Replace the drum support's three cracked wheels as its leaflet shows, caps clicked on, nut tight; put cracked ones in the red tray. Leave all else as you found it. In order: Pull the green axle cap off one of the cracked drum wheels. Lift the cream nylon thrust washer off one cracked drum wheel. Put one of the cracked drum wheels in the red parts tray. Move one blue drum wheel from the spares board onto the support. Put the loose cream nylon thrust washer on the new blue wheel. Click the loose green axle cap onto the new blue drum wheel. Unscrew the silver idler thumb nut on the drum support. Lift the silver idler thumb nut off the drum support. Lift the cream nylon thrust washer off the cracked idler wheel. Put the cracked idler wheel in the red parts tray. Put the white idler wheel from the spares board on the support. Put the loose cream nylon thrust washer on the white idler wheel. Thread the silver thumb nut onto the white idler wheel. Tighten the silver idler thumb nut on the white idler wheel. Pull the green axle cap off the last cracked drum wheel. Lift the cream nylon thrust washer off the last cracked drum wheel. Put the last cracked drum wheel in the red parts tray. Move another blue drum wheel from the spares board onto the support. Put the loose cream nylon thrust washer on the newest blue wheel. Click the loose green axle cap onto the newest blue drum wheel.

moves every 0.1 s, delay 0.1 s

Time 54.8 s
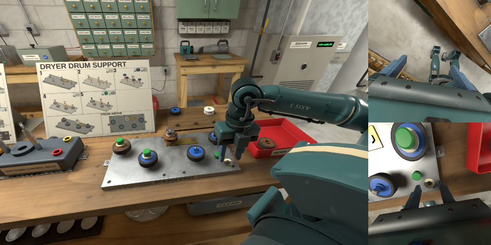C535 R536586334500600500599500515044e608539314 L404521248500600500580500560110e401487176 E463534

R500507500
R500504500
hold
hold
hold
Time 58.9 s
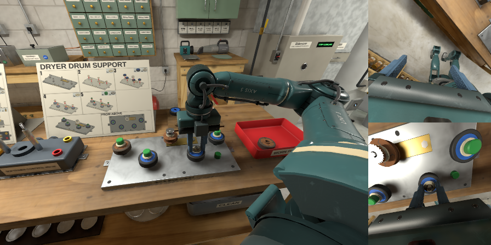C535 R510579338500600500599500514029e584538337 L404521248500600500580500560110e401487176 E463534

hold
R500501500500500500511
hold
hold
hold
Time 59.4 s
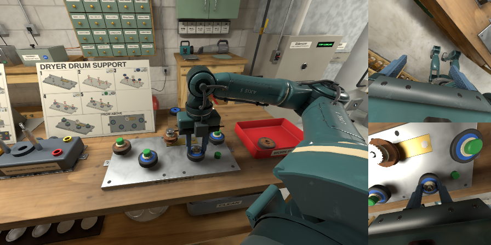C535 R510580338500600500599500514040e584538337 L404521248500600500580500560110e401487176 E463534

R500495500
R500486500
R507481501
R521482504
R531488506
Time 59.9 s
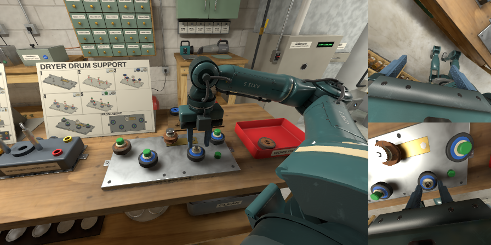C535 R513574338500600500599500514040e584537337 L405522248500600500580500560110e401487176 E463534

R535498505500499500500
R531506504
R522513503500500500500
R512515502
R505513501
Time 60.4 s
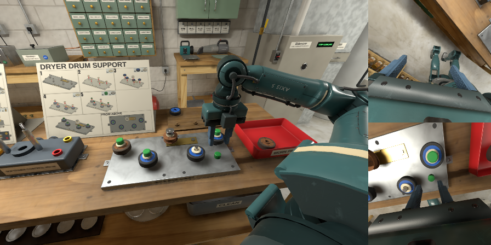C535 R528576340500600500599501515040e599538325 L404521248500600500580500560110e401487176 E463534

R501508501
R500503500
hold
hold
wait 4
R500508500
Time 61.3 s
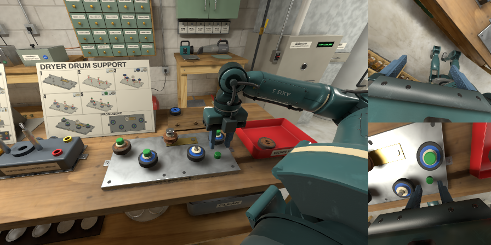C535 R529578340500600500599500515040e600539324 L404521248500600500580500560110e401487176 E463534

R501516500
R501520499
R500520499
R500516500
R500511500
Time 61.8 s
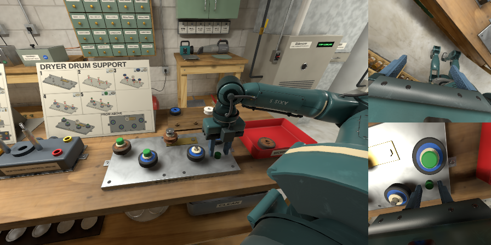C535 R529587340500600500599500515040e601540323 L404521248500600500580500560110e401487176 E463534

R500506500
hold
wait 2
R500499500500500500460
hold
R500500500
